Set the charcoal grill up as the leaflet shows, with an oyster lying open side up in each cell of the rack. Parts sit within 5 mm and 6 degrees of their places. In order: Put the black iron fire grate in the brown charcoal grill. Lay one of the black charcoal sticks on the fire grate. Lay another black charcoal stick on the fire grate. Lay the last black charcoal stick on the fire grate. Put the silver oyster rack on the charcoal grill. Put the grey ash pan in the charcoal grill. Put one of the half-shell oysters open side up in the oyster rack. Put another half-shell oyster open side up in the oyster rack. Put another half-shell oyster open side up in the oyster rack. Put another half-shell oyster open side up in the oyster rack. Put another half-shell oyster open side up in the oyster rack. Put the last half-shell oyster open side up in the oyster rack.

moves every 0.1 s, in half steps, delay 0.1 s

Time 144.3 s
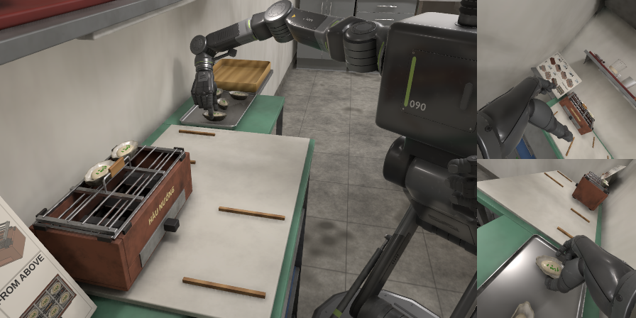C529 R475630562517599498487500401036t515511624i514582626m506544574r490540566l479539559e531556559 L563550341431523569569492572096t515512623i521394624m504394625r487393622l472396602e638611342

hold
hold
Rt500502500i500498500
R499498497t500505500i500495500
hold
Rt500504500i500495500
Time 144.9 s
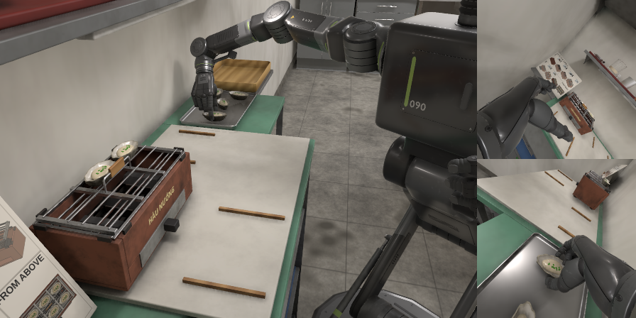C529 R475632562517599498487500401032t515514624i514578626m506544574r490540566l479539559e531557559 L563550341431523569569492572096t515512623i521394624m504394625r487393622l472396602e638611342

Rt500504500i500494500
Rt500504500i500494500
Rt500504500i500494500
Rt500503499i501496499
Rt500507499i501492498m500500498r500501498l500500499
Rt501512498i502488497m500500497r500500497l501500497
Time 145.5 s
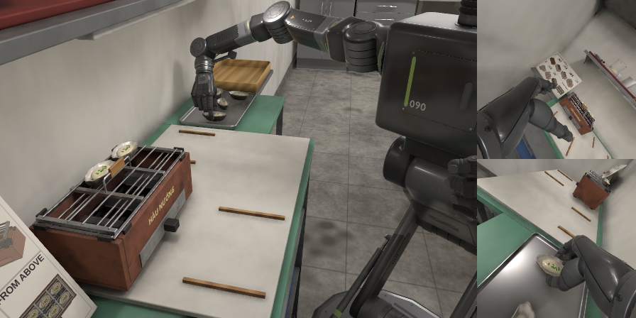C529 R475632562517599498487500401026t515517625i515573626m506543574r490540566l479539559e531557559 L563550341431523569569492572096t515512623i521394624m504394625r487393622l472396602e638611342

R501496498m500500497
R501486498t501513498m500500497r500500497
R501472498i501489498m500500497r500500497l501500498
R501456498m500500497l500500498
R501446498m500500497r500500497l500500498
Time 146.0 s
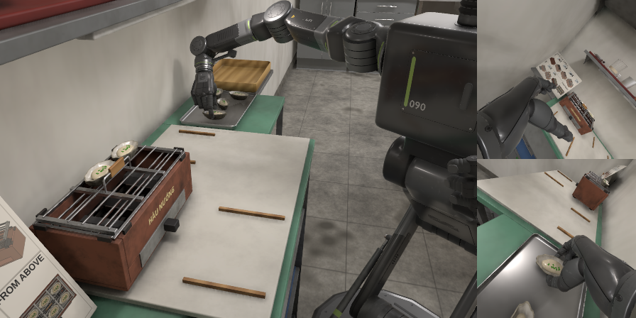C529 R475630562517599498487500401025t515518624i515572625m507544570r490540562l479539556e531556559 L563550341431523569569492572096t515512623i521394624m504394625r487393622l472396602e638611342

R502448497m500500497l500500498
R502456497
R499472497m500500497r500501498l500501498
hold
hold
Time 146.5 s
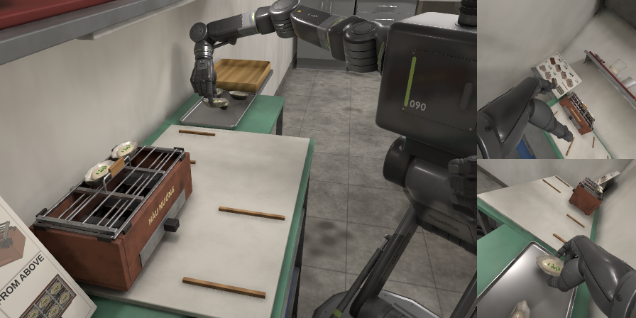C529 R475619562517599498487500401025t515518624i515572625m507544566r490540559l479539553e535553561 L563550341431523569569492572096t515512623i521394624m504394625r487393622l472396602e638611342

Rm500501498r499501499l500501499
hold
hold
R500476493r500501499l500501499
R494456482500504500500
R482450453500514500500
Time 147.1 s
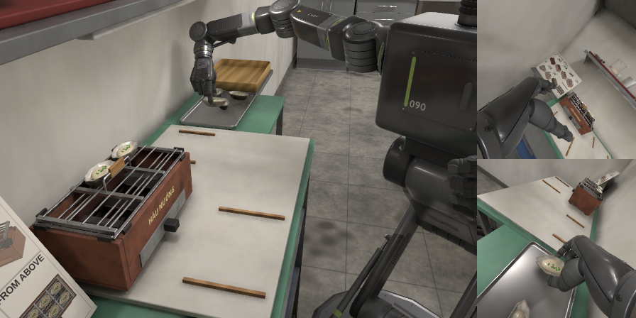C529 R475618562517599498487500401026t515518624i515572625m507545563r490542557l478541551e535553561 L563550341431523569569492572096t515512623i521394624m504394625r487393622l472396602e638611342

R467460423500522500500
R457466403500528500500
R454470396500530500500
R454472396500532500500
R455472397500532500500
